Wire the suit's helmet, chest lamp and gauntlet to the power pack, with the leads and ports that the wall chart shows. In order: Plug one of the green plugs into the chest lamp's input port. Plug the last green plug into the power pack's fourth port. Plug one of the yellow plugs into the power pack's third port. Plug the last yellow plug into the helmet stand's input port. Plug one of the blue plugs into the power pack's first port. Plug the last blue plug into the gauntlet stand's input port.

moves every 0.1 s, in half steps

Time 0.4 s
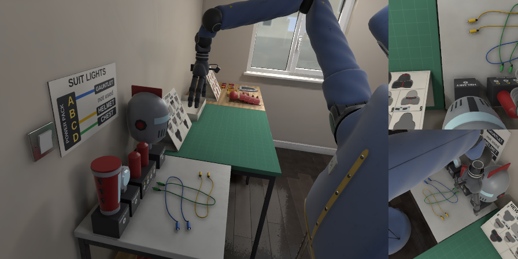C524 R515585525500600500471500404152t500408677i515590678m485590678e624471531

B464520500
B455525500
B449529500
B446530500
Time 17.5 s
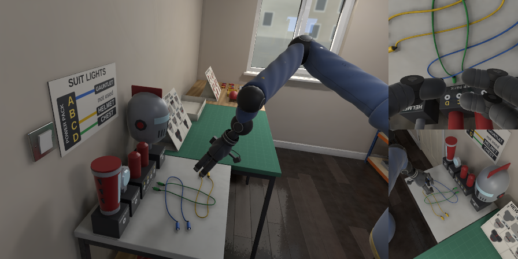C524 R521638457457587523451498413016t500480659i515519660m485519660e619521516

R500500497
R487508500
R471520505
R447538509
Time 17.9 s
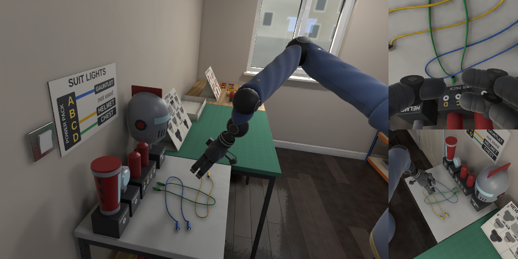C524 R516642458457587523451499413016t500480659i515519660m485519660e617523515

R430552510e455534489
R420560513e448536484
R419560512e448542484
R420562513e448548484
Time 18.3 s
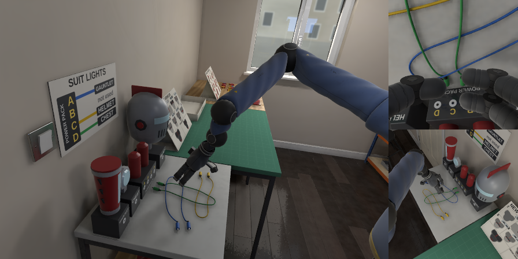C524 R499655461458588523451499413016t500480659i515519660m485519660e605529511

R419560515e450548483
R420560513e449548480
R423556513
R438544510e469554491
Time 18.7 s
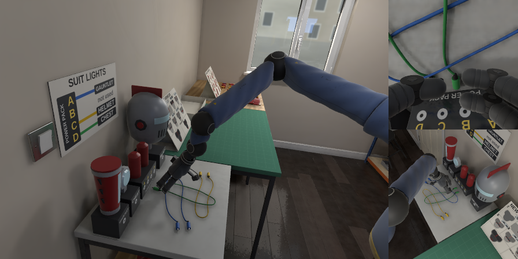C524 R483668465458588523451499413016t500480659i515519660m485519660e594538506

R458530505e483562502
R480512502e495546506
Re503518505
hold
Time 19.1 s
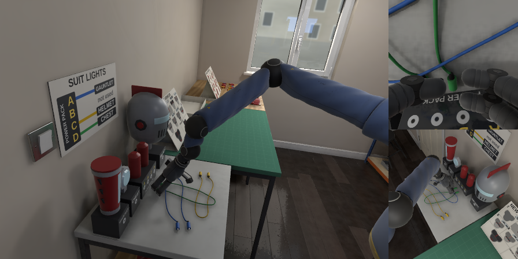C524 R479671465457587523451499413016t500480659i515519660m485519660e592546506

hold
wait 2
R501498498
R503498500
hold
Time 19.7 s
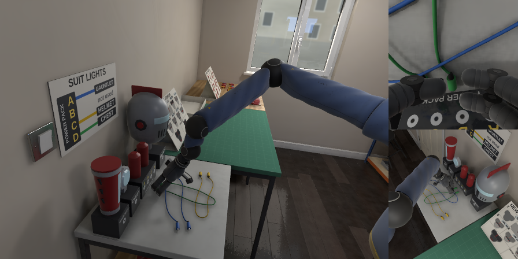C524 R479671465457587523451499413016t500480659i515519660m485519660e592546506

hold
hold
R491492505
R480490512
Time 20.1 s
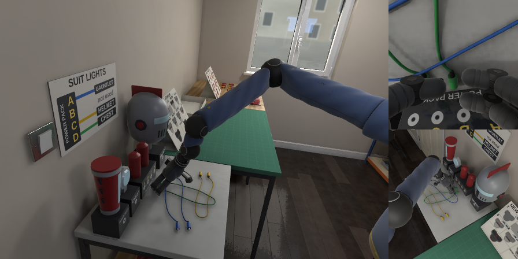C524 R478671467457587523451499413016t500480659i515519660m485519660e592546506

R477492512
R481498511
R487506507
R492514504
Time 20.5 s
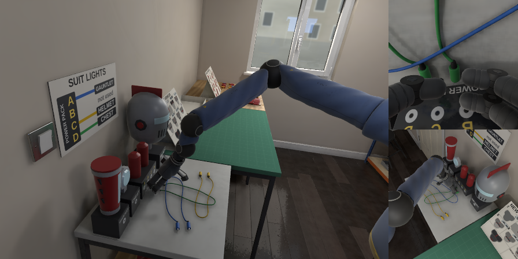C524 R474672469457587523451499413016t500480659i515519660m485519660e591547505

R497518500500498500500
R498518499
R501514498
R503510497
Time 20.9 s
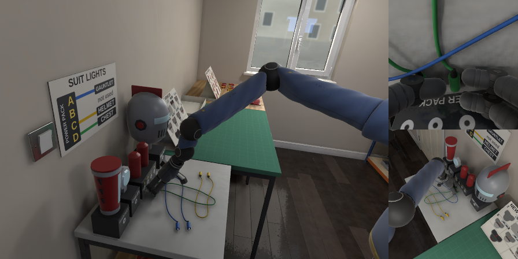C524 R473675469457587522452499412015t500481658i515519660m485519660e590549505

R503504497
Rt500499500
hold
hold
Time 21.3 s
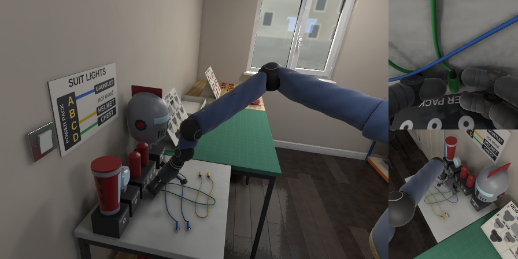C524 R473676469457587523452499412015t500481658i515519660m485519660e589550505

Rt500499501
Rt500504501i500496500m500496500
hold
Rt500504501i500496500m500496500
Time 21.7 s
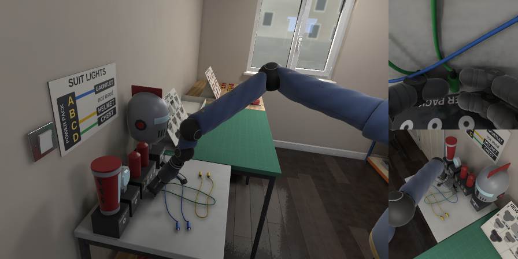C524 R473676469457587523452499412009t500484658i515515660m485515660e589549505

Rt500503501i500496501m500496501
Rt500503500i500496500m500496500
Rt500499500i500500501m500495500
R501504498i500500499m500495500
